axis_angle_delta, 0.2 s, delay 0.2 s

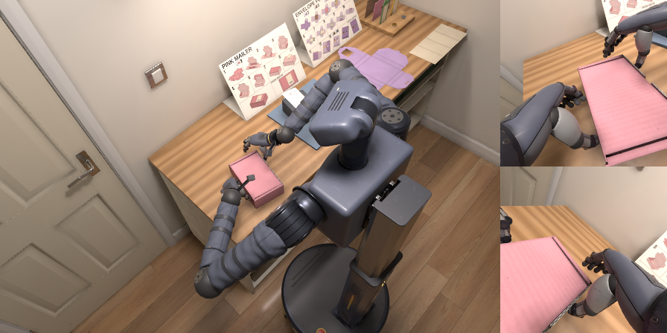R 544 -47 880, 14 15 -98, 95 27 18, 80, tips 14 0 124, 21 95 126, 4 94 125, -12 95 121, -28 96 107. L 452 116 872, -7 -40 -91, -99 14 1, 72, tips 15 -3 124, 21 -90 125, 4 -90 126, -13 -91 121, -27 -92 108. Base. Camera -248 535 2184, 48 -33 -82, -68 -73 -11

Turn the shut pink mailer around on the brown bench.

right position: 2.6 1.1 -0.6; rotation: -0.07 0.95 0.31 8.4; gripper: 7.9; thumb: 0.1 0.0 0.1; middle: 0.0 0.0 0.0; ring: 0.0 0.0 0.0; little: 0.0 0.0 0.0
left position: -2.4 -1.4 0.0; rotation: 0.01 0.02 1.00 17.1; gripper: 7.2; thumb: 0.1 0.1 0.0; index: 0.0 0.0 0.0; middle: 0.0 0.0 0.0; ring: 0.0 0.0 0.0; little: 0.0 0.0 0.0
base: 0.0 0.0 0.0
